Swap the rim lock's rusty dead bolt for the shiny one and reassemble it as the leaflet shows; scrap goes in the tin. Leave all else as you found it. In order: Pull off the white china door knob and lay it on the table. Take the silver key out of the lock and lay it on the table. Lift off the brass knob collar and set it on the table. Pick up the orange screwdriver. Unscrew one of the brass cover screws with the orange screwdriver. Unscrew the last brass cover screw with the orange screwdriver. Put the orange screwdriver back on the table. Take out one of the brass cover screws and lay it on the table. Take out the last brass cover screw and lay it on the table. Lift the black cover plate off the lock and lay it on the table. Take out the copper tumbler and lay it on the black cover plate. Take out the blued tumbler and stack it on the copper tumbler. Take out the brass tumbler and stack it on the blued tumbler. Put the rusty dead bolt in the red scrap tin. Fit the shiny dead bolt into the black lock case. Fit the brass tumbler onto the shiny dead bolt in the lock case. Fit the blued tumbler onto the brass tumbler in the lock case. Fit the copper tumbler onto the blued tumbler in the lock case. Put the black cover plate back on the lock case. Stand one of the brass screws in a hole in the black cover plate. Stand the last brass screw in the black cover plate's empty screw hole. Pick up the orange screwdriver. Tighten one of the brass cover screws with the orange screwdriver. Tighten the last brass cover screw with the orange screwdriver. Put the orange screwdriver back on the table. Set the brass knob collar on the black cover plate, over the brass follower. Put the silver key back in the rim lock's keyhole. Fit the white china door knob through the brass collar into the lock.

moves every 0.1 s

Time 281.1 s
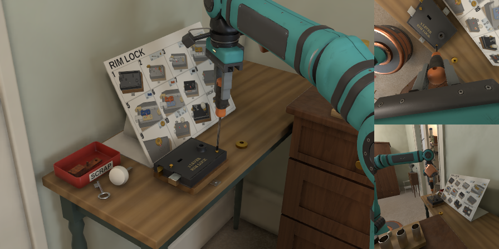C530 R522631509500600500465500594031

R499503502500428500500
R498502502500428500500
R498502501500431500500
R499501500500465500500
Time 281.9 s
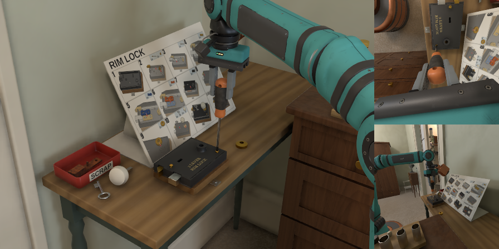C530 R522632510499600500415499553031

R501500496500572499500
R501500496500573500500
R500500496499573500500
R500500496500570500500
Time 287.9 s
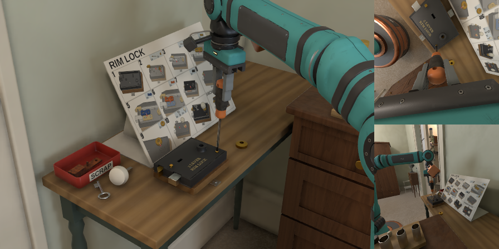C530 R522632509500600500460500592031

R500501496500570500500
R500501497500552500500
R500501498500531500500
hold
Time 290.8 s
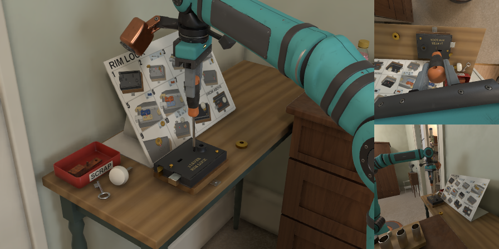C530 R504624498500600501473501404031

R488500491499431500500
R487500491499431500500
R486500491500431500500
R486501491500431500500
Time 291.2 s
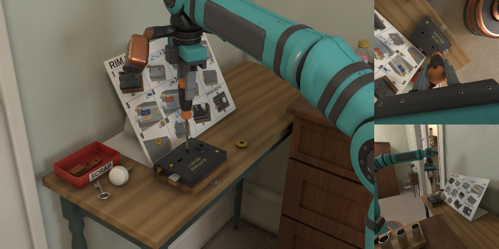C530 R500625496500600500540500408031

R487501490500431500500
R486502490500431500500
R485504490500431500500
R485506490500434500500
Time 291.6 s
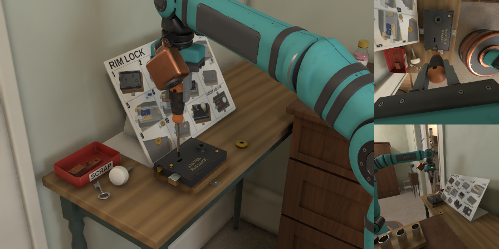C530 R495626492499600500596501472031

R489509492500444499500
R493511494500457499500
R497508496500474499500
R499504498500487500500
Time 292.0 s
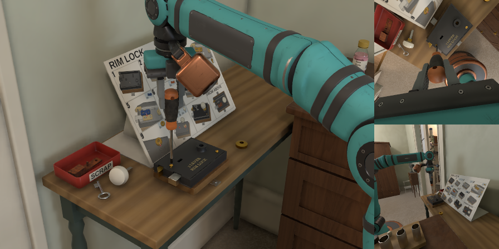C530 R491629490500600500597500523031

hold
hold
hold
hold
R501500499500499500500
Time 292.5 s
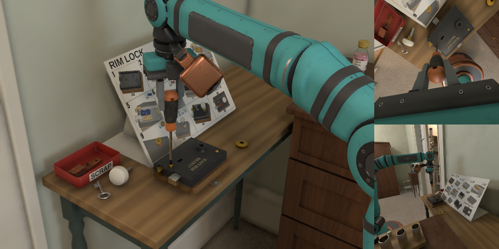C530 R491630490500600500595500530031

R501502499
R501504499
R501505500500504500500
R499504500500522501500
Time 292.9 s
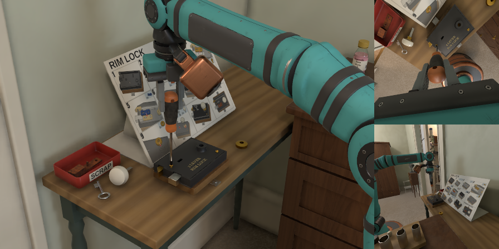C530 R491631490500600500596500529031

R498504500500544500500
R497503501500560500500
R497503501500568501500
R498503502500571501500
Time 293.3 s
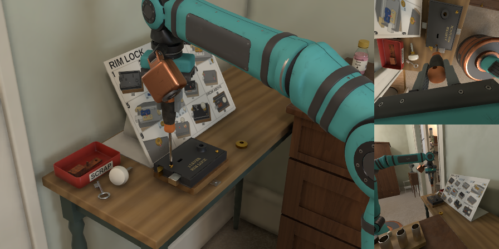C530 R490631491501600500594499465031

R499503502500571501500
R499503502500571501500
R499503502500571501500
R500503503500573501500
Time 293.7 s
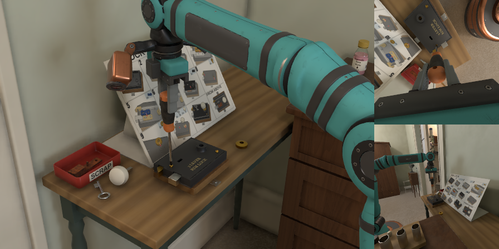C530 R490631491501600500540500409031

R501503503500574501500
R501503503500575501500
R502503502500575500500
R502503502500575500500
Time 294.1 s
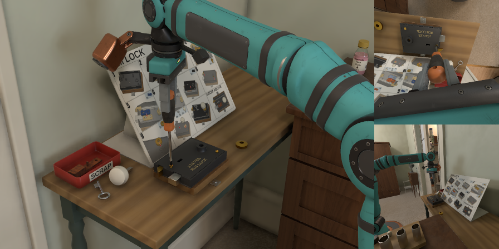C530 R490631493500600500459500409031

R503503501500575500500
R503503501500575500500
R504503500501575500500
R504503499500574500500
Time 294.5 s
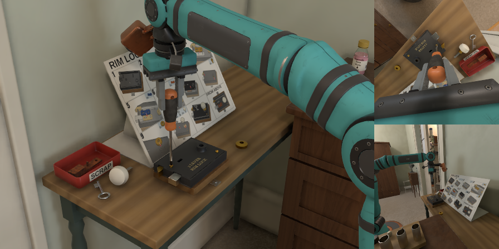C530 R491631493500600500408500460031

R503503499500573500500
R503503498500572500500
R502503497500572500500
R502503497500572500500
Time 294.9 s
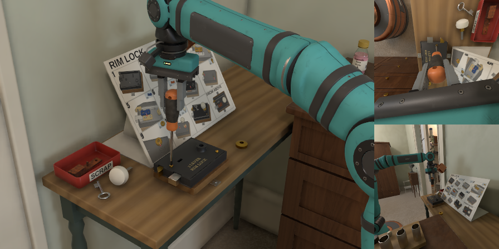C530 R492631493500600500408500539031

R502503497500572500500
R501503496500572500500
R500503496500571500500
R500503496500565500500
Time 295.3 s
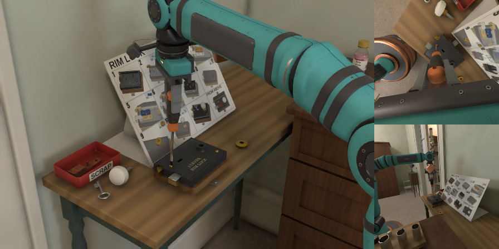C530 R493631492500600500465500594031

R500503498500545500500
hold
R500503499
hold
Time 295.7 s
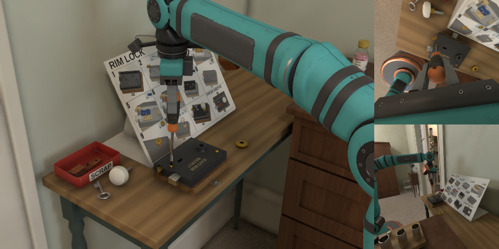C530 R492631491500600500503500600031

hold
R500499498500523500500
R499494498500543500500
R500493498500527500500
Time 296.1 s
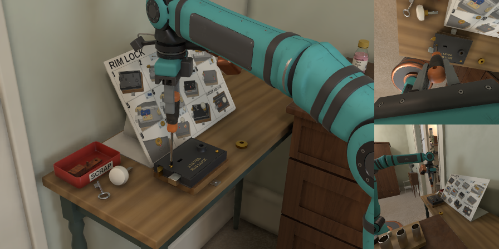C530 R492631491501600500529500596031

R501493500500489501500
R502495501500454501500
R502498502500436501500
R501498502501431500500
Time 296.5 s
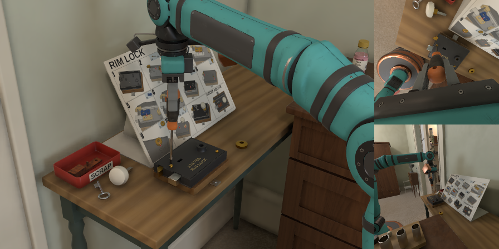C530 R492630492500600499484501599031

R501498502501429500500
R500498502501428500500
R499499502500428500500
R499499502500428501500
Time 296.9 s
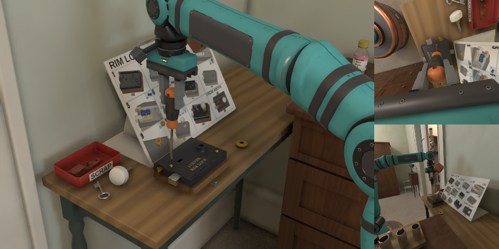C530 R492630492500600500423500564031

R498499501500428501500
R498499501500428501500
R498499500500428501500
R498499500500428500500
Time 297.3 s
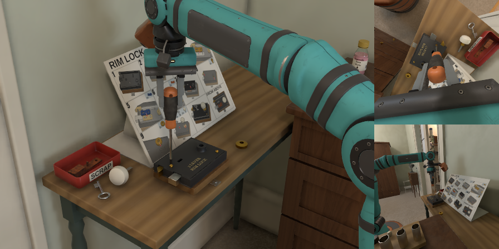C530 R491630493500600500402500478031

R498498499500428501500
R498498498500428501500
R498498497500428501500
R498498497500428500500
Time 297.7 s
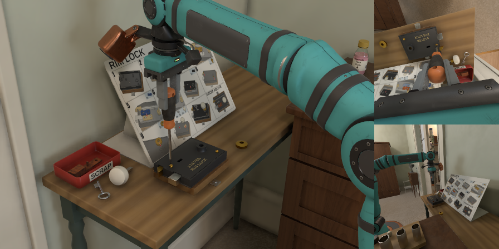C530 R490630493500600500449500414031

R499498497500428500500
R500499497500428500500
R501499496500429500500
R501500496500429500500
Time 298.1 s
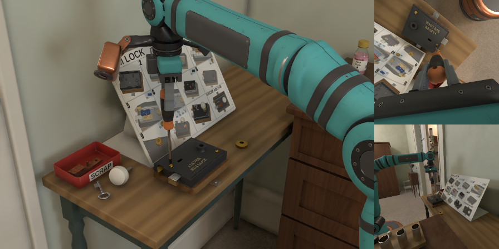C530 R490630492500600501528501404031

R502502496500428500500
R502504496499428500500
R503505496500428499500
R503505497500428499500
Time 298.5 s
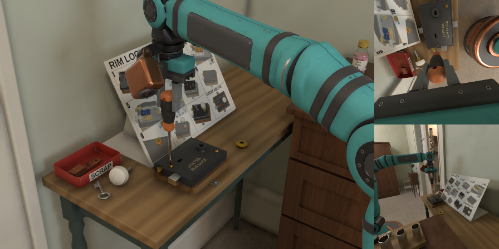C530 R490630491499600501589501454031

R504506498499428499500
R503505499499449499500
R501506500499491499500
R499506500499532499500
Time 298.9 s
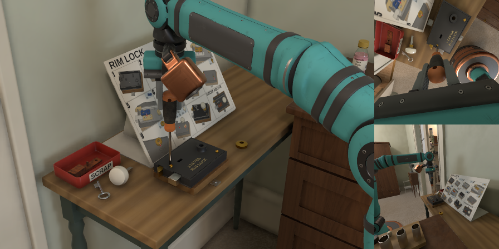C530 R491630490499600500600501502031

R498506501499558499500
R498506501499569499500
R499506502499572500500
R500506502500573500500
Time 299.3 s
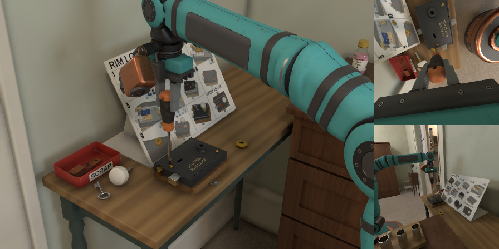C530 R490630491500600500572500430031

R501506503500573500500
R501506503500574500500
R502506503500574499500
R502506503500573499500
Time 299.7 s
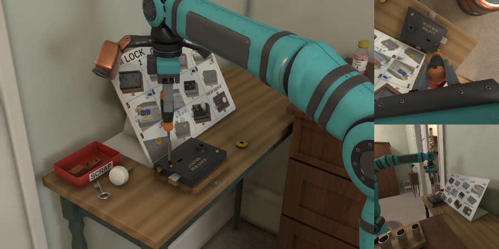C530 R490631492499600500498500400031

R503506503500573499500
R503506502500573499500
R504506502500573499500
R503504500500573500500
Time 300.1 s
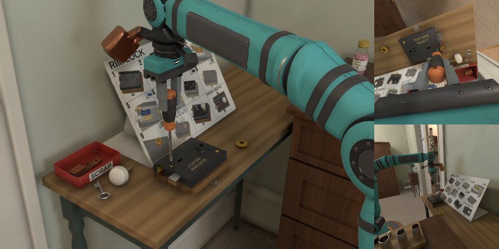C530 R490631493500600500433500425031

R504504500500574500500
R503504499500574500500
R503504499500573500500
R503504498500573500500
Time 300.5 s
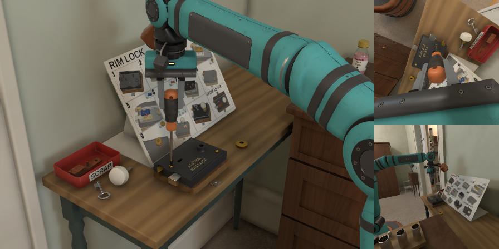C530 R492631493500600500400500498031

R503503497500573500500
R502503497500573500500
R502503497500573500500
R501503496500573500500
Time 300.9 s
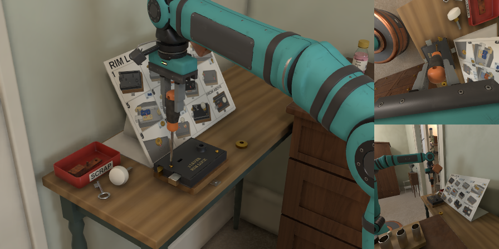C530 R492631492500600500430500571031

R500503496500574500500
R500503496500567500500
R500503497500546500500
hold
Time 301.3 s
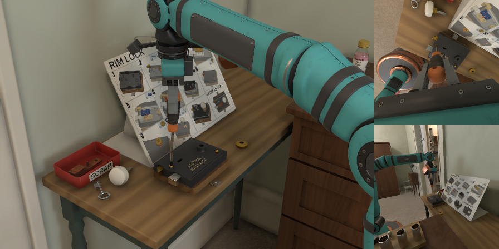C530 R493631491500600500499500600031

R500503499500510500500
hold
hold
hold
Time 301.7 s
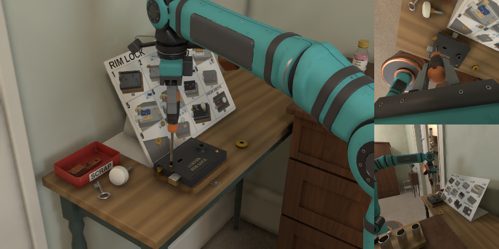C530 R492631491500600500503500600031

R500498499500523501500
R499494498500543501500
R500493498500527501500
R501493499501489501500
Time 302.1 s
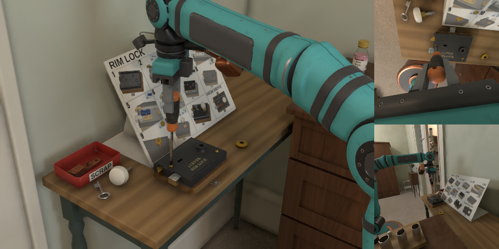C530 R492631491500600500531500595031

R502494501500454501500
R502497502500437500500
R501498503500431500500
R500499502501429500500
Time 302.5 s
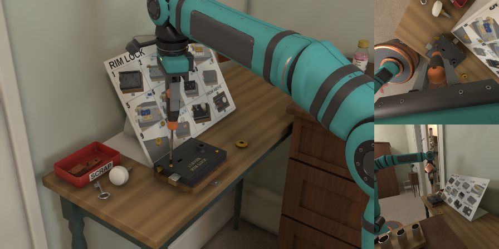C530 R492630492500600499465501594031

R500498502501428501500
R499499502501428501500
R499499502501428501500
R498499501501428500500
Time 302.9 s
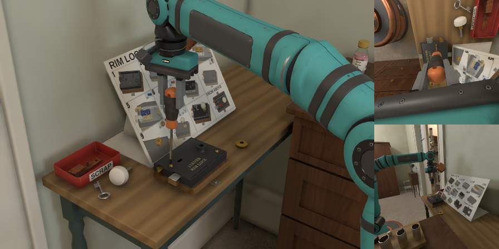C530 R492630493500600500408500538031

R498498501500428500500
R498498500500428500500
R498499500500428500500
R498499499500429501500
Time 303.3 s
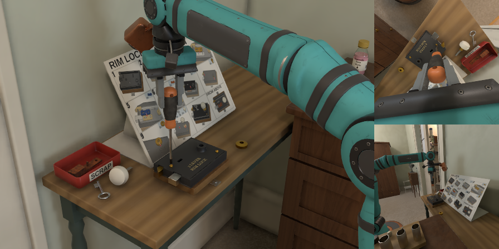C530 R491630493500600500409501459031

R498498498500429501500
R498498497500428501500
R499498497500428500500
R499499496500428500500
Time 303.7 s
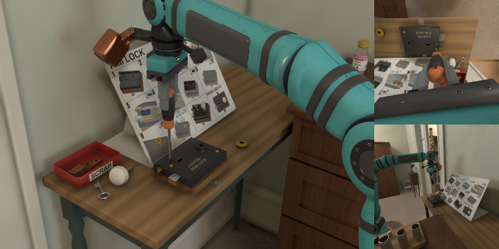C530 R490630492500600501458500409031

R500499496500428500500
R500499496499428500500
R501500496499428500500
R502502496500428499500
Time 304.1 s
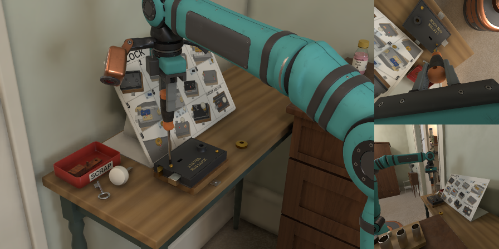C530 R490630491499600500547500411031

R503503497500428500500
R503503497500428500500
R503502497500428500500
R503502498500428500500
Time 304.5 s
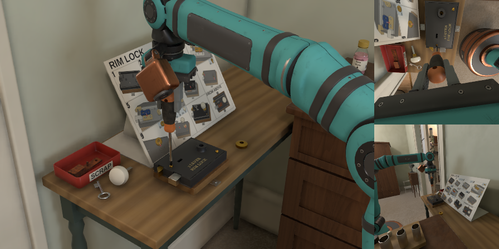C530 R491631491500600500596500473031

R502501498500449500500
R501500499500491500500
R499500500500533500500
R498500501500559500500
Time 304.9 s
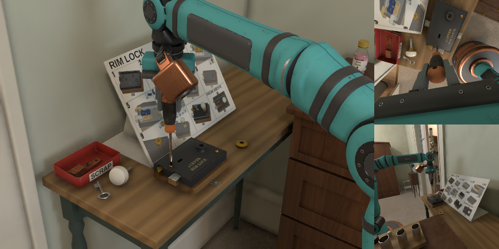C530 R491631490500600500600500490031

R498500501500569501500
R498500502500572501500
R499500502501573501500
R500500503500573501500
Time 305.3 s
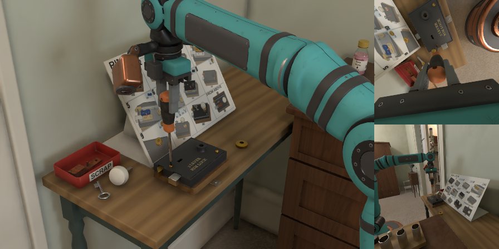C530 R490631491501600500564500423031

R500500503500573501500
R501500503500573501500
R501500502501573500500
R502500502501573500500
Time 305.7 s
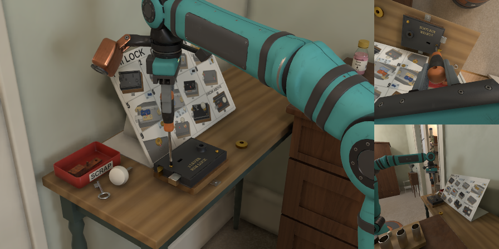C530 R490631492501600500478500402031

R503500501501574501500
R503500501501573501500
R504500501500573501500
R503500500500573500500
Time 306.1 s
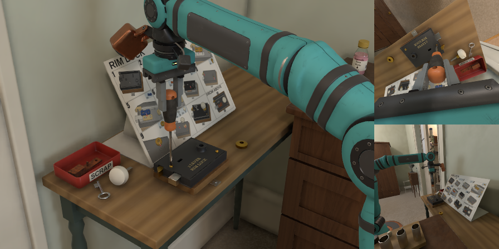C530 R491631493500600500414500450031

R503500500500573500500
R503500499500573500500
R503500498501572500500
R503500497501572500500
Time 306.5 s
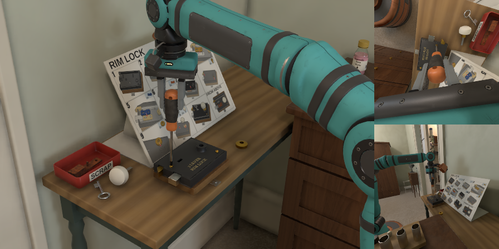C530 R492631493500600500404500528031

R502500497501573500500
R502500497500573500500
R501500496500573500500
R501500496500572500500
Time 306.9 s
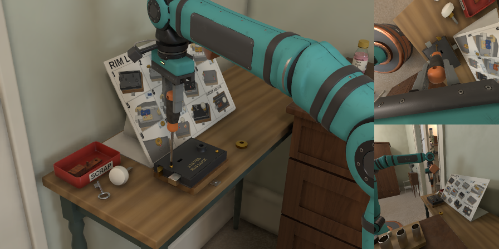C530 R492631492500600500455500589031

R500500496500566500500
R500500497500546500500
hold
hold
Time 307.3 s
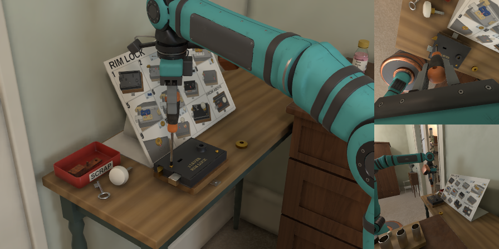C530 R492631491500600500503500600031

hold
hold
R500497498500523501500
R500494497500543501500
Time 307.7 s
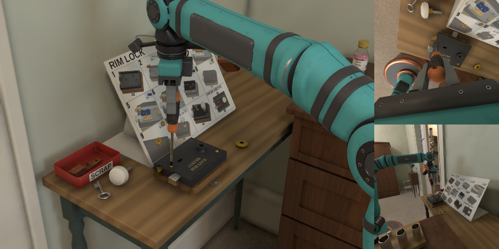C530 R492631491500600500508500600031

R500493498500527501500
R501493500500488501500
R502496501500453500500
R502498503501436500500
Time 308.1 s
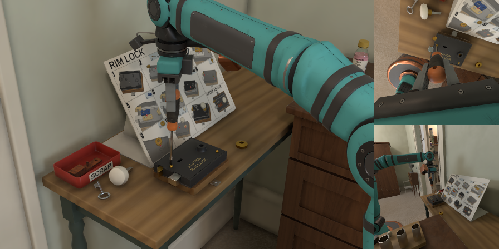C530 R492630491500600499504501600031

R501498502501431500500
R500498502501429500500
R500498502501428500500
R499499502500428501500
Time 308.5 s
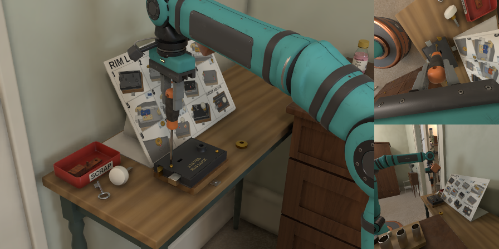C530 R492630492500600500430500572031

R499499502500428501500
R498499502500428501500
R498498501501428500500
R498498500500428500500
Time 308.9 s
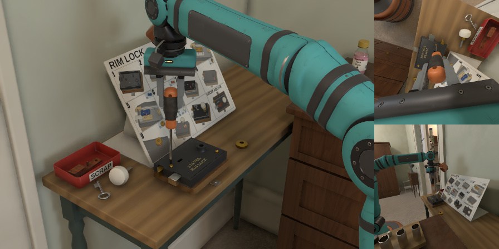C530 R491630493500600500400500499031

R498498499500428500500
R498499499500428501500
R498499498500428501500
R498499497500428501500
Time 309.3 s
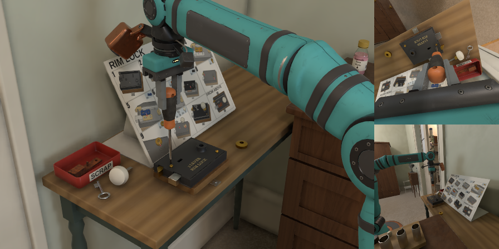C530 R490630493500600500433500426031

R499498497500428500500
R499498497500428500500
R500498497500429500500
R500499496499429500500
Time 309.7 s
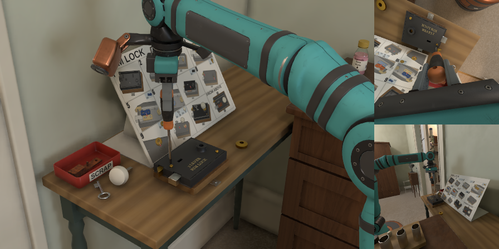C530 R490630492500600501507501400031

R501500496499428500500
R502502496500428500500
R503503496500428500500
R503503496500428499500
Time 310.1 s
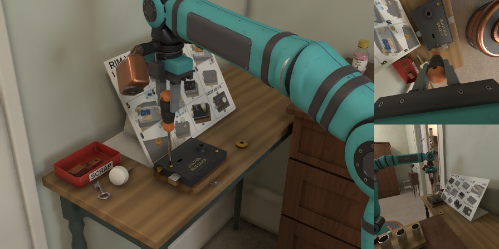C530 R490631491499600500578501437031

R503503497500428499500
R503502498500428500500
R503501499500449500500
R501500499500491500500
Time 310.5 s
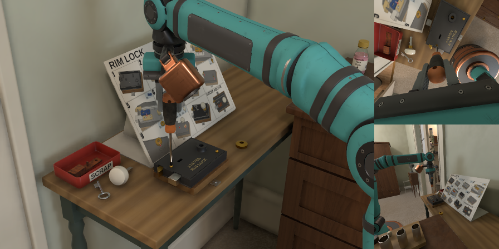C530 R491631490500600500600500502031

R499500500500532500500
R498500501500558500500
R498500501500569501500
R499500502500572501500
